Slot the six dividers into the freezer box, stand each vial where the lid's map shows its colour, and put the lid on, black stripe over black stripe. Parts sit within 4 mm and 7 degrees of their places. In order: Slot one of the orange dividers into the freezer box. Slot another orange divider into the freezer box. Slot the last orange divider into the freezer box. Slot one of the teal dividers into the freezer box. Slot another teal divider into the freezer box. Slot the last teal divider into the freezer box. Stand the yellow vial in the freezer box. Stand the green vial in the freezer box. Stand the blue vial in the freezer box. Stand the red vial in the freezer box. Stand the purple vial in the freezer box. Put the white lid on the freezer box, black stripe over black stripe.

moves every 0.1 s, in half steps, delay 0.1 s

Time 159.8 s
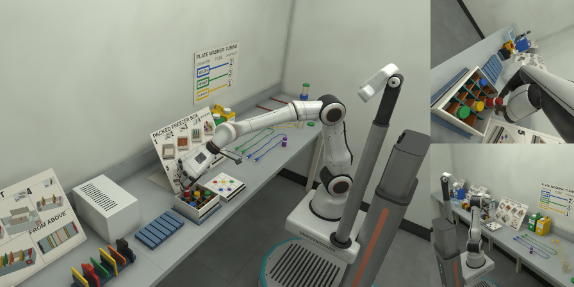C530 R483712515465591524437497422008t521546676i522587678m510564589r485561579l468560572e622624532

R503520500
R501528502
R503528500
R503528500
R503520500
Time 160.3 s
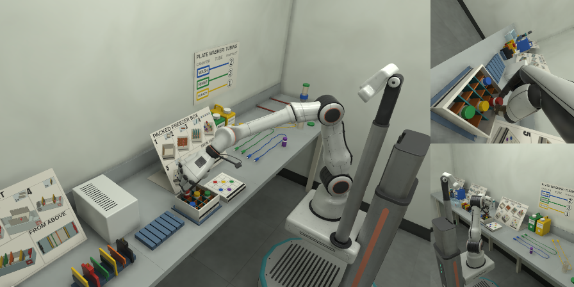C530 R483718515465591523438496422008t521546676i522587678m510564589r485561579l468560572e620624532

R501514502
R501510502t500507499i501493498
R503504500t500502499i500498499
Rt500499500i500501500
Ri500501500
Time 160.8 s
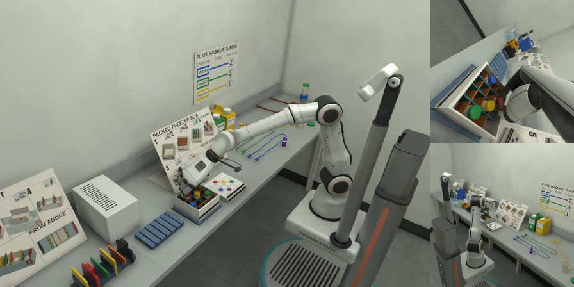C530 R483721515464591523438496422009t521545676i522587678m510564589r485561579l468560572e619625532

Rt501498500i500502500
Rt501498500i500502500
Rt500495500i499506500m500499502r500499502l500499502
Rm500500503l501497506
Rm499498510r500497508l501498505
Ri500501500m499499506r500498505l501498507
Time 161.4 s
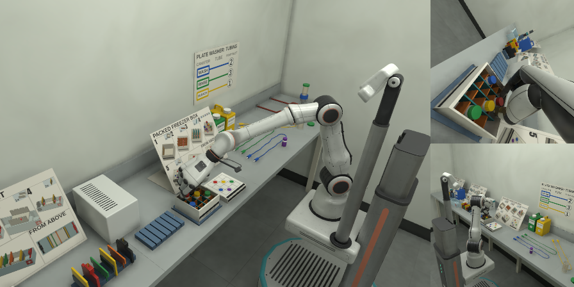C530 R483722515465591523438496422017t521540676i521593678m510564590r485560581l468558574e619625532

Rm499499510r501496506l500500504
Rm500500507r501497505l500501504
Rm500500507l501500502
Rr500500503l501500502
Rm500500503r499502503l501498503
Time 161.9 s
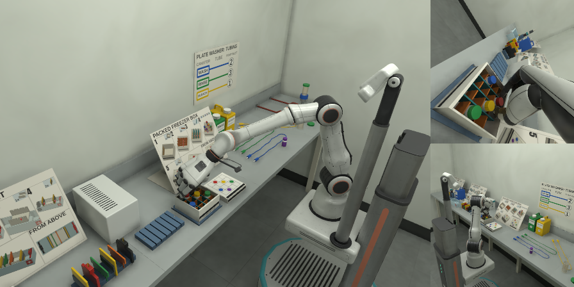C530 R483722515465591523438496422018t521539676i521595678m509562603r486555590l469558582e619625532

R501494502t500497500i500502499r500501502l500499501
R501474502t500495500i500504499r500501502l500499501
R504450505500502500500i500504500l501499501
R510430521500506500500
R518426543500508500500
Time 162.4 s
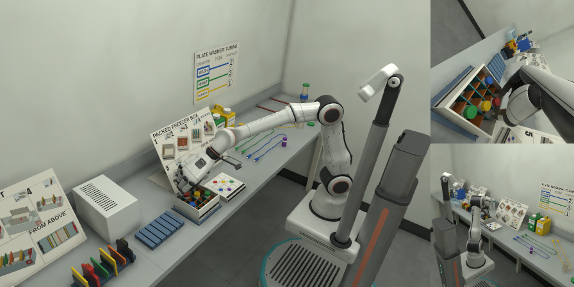C530 R483717515465591524437496422024t521535676i522598678m509562606r486557593l469556584e621624532

R530446572500510500500
R538470591499510498500
R544488601500512497500
R547496599500512497500
R550500599502512499500
